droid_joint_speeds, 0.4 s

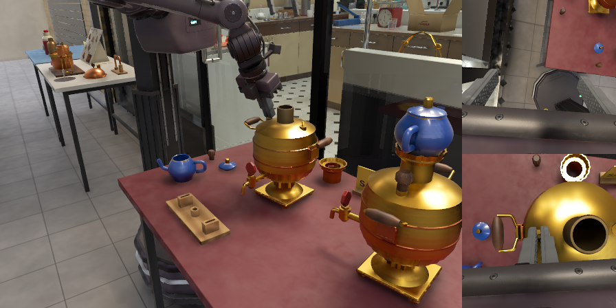R joints 106 61 -119 100 -53 20 -123, 515 -240 236, 12 41 -91, 97 -26 1, 5. L joints 41 113 -2 141 -69 39 -54, 343 261 462, 33 -28 -90, -42 -90 12, 110. Torso joints 753. Base. Camera 932 -1118 540, -48 78 -40, 86 51 -4

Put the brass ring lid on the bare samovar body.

[0.00, 0.00, 0.00, 0.00, 0.00, 0.00, 0.00, 0.80, 0.00, 0.00, 0.00, 0.00, 0.00, 0.00, 0.00, 0.00, 0.000, 0.000, 0.000, 0.000]
